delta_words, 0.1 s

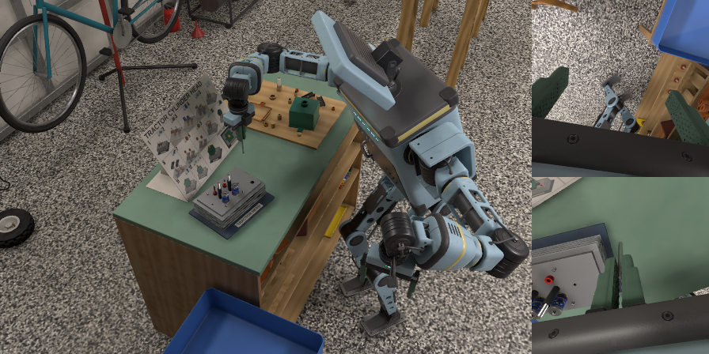R -131 1217 1438, 0 100 0, 65 0 76, 5. L 264 1142 755, 0 100 0, -91 0 41, 110. Base. Camera 1399, -3 70 71, 100 4 0

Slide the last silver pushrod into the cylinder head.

R left 21 up 8 near 49 tipaway 0 close 5 L right 0 tipaway 0 B500500500
